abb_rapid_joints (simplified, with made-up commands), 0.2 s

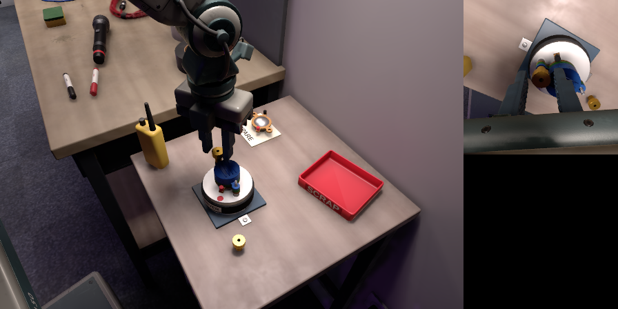R joints -1 26 -12 111 7 43 143, 520 -70 102, 0 0 -100, 36 -93 0, 30. Torso joints 360. Base. Camera 281 -396 511, 44 53 -73, 75 -66 -2
MoveAbsJ [-0.7,25.9,-11.5,111.4,7.5,43.3,143.4], v10, fine, tool0;
g_MoveTo 29.5;
Set_torso [359.8];
Set_base [0.0,0.0,0.0];

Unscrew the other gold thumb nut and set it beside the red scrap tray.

MoveAbsJ [0.6,25.8,-10.1,111.3,6.5,43.2,138.3], v30, fine, tool0;
